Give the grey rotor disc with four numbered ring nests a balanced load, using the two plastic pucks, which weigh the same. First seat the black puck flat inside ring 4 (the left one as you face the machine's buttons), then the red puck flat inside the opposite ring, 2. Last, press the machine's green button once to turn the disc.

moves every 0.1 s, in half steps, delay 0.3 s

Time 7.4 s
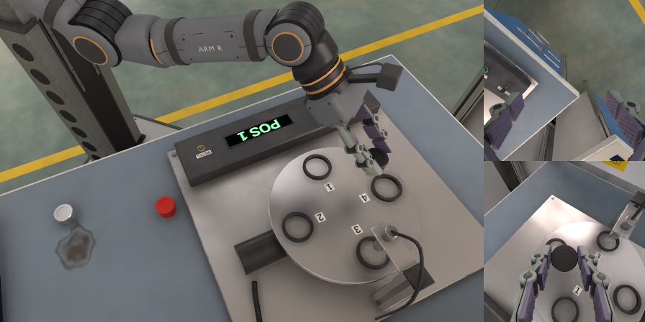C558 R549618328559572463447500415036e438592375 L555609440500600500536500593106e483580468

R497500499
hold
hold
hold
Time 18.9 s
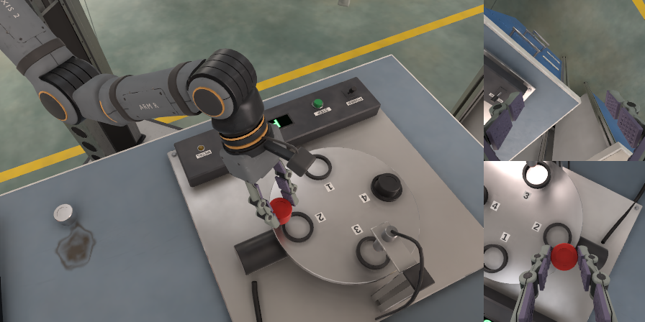C558 R510628311533590472434500425037e422609358 L555620440500600500536500593106e483590468

R498498501
hold
R507502497
R523512492
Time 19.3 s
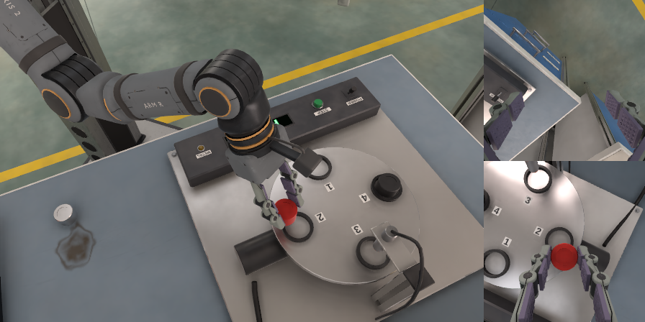C558 R511628311533590471434500425037e424608359 L555619440500600500536500593106e483590468

R533522490
R531530491
R520532496
R508534499
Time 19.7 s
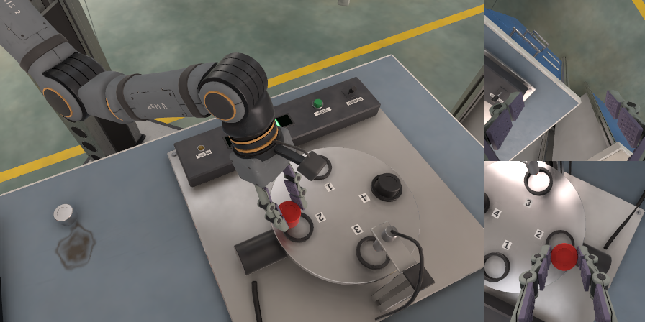C558 R514630310533590471434500425037e425607359 L555619440500600500536500593106e483590468

R500526500
hold
hold
hold
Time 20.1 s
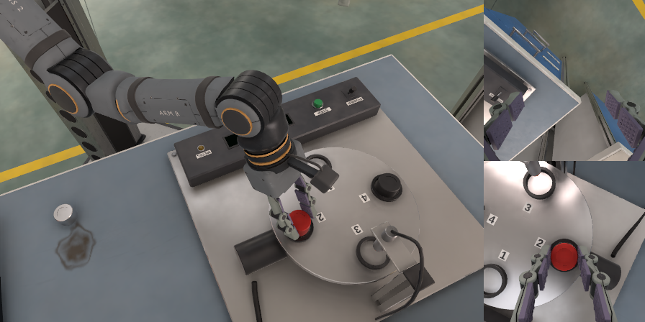C558 R517635309533590471434500425037e427606360 L555620440500600500536500593106e483590468

hold
R499498503500500500521
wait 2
R498498501
hold
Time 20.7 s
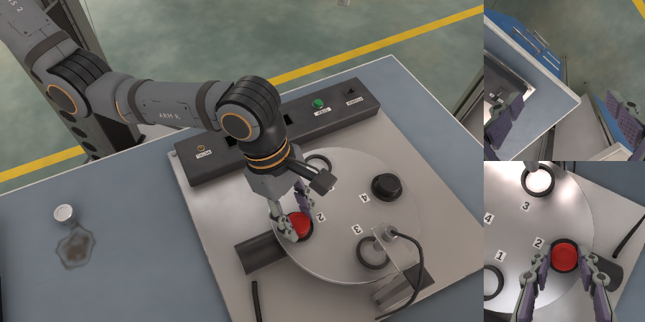C558 R517637309533590471434500425037e427606360 L555619440500600500536500593106e483590468

hold
R489492511
R475482528
R462470558506498498500
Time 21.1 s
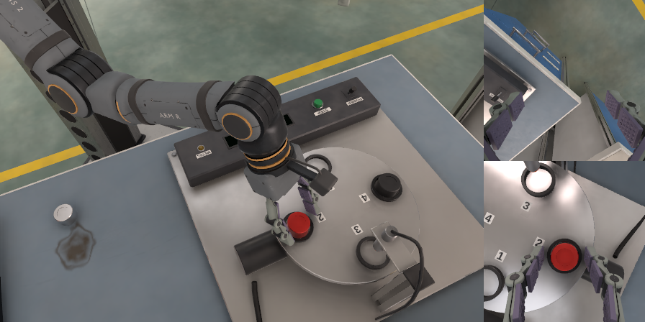C558 R517637309533590471434500425058e427606360 L555619440500600500536500593106e483590468

R453458589514496496500
R463460618521492493460
R486470636525490493460
R515486642532488493460
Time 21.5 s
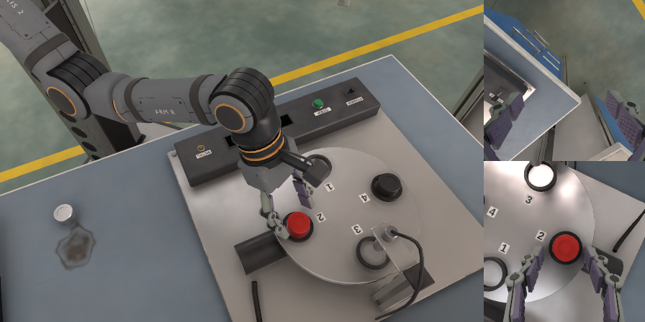C558 R514635313534590472434501425058e424609361 L555620439500600500536500593106e483590468

R539498642534488494460
R557510639537486495460
R568518634540486496470
R573522630540486496500
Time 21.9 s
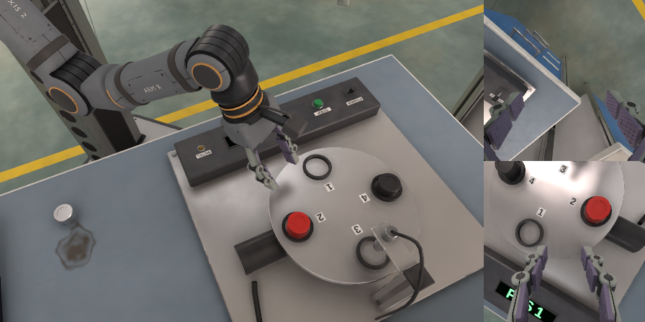C558 R511630333539591485438514423043e422614369 L555619440500600500536500593106e483590468

R574526627540486496500
R572526622535486496500
R563526617532488497500
R549520601525490498500
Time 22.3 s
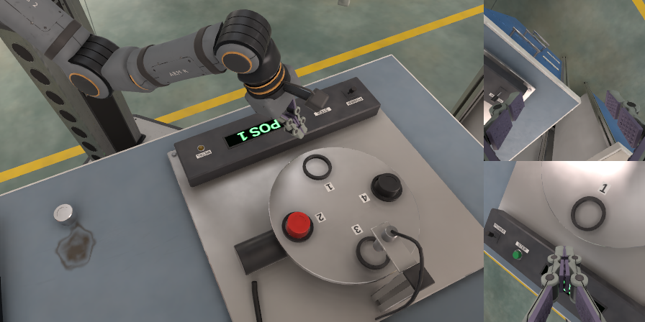C558 R522633355541591508444531423000e428612378 L555619440500600500536500593106e483590468

R533514582519494498500
R517508556
R506504530506498498500
R501500513
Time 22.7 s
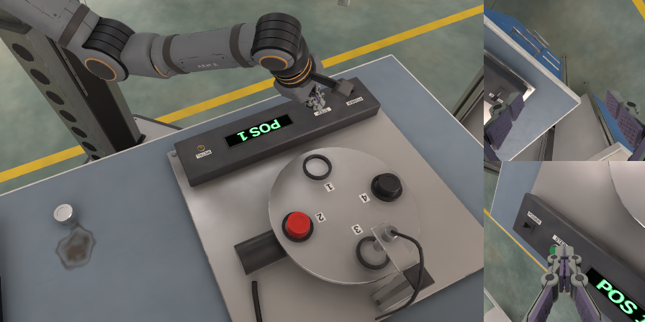C558 R533637374540588527450546427000e434608383 L555620440500600500536500593106e483590468

hold
hold
R500508511
R504520520
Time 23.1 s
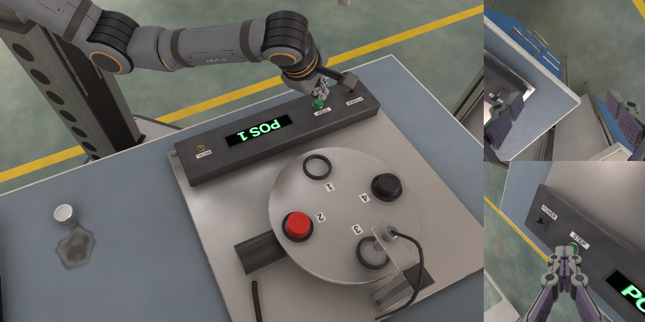C558 R535639381540586532451549428000e436607386 L555620440500600500536500593106e483590468

R505530522
R503534516
R499534509
R497530503
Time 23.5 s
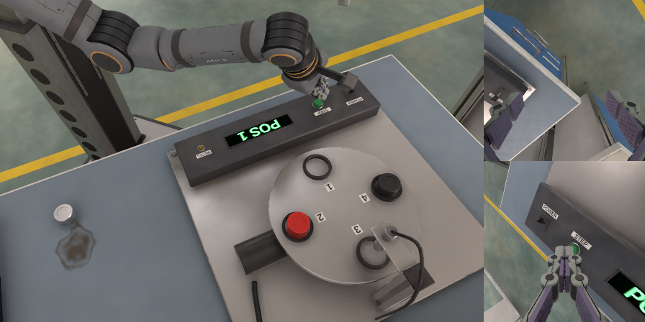C558 R536640383540586532452550428000e436607387 L555620440500600500536500593106e483590468

R498520501
hold
hold
hold
